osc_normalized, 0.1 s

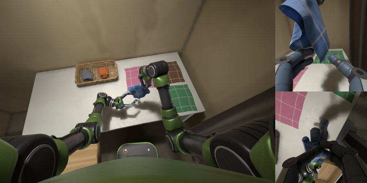R 503 -63 1134, -4 7 -100, -83 -56 0, 0, tips 0 -6 142, 12 7 145, -12 6 145. L 479 3 1001, 30 -95 5, -93 -30 -21, 32, tips 0 25 146, 12 -24 146, -12 -24 146. Base. Head -3 62. Camera 98 -3 1814, 47 -2 -88, -5 -100 0

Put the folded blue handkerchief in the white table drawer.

[0.000, 0.000, 0.000, 0.000, 0.000, 0.000, 1.00, 0.000, 0.000, 0.000, 0.000, 0.000, 0.000, 0.000, 0.000, 0.000, 0.001, -0.006, 0.000, 0.000, 0.000, 0.000, 0.49, 0.000, 0.000, 0.000, 0.000, 0.000, 0.000, 0.000, 0.000, 0.000, 0.000, 0.000, 0.000, 0.000, 0.000]
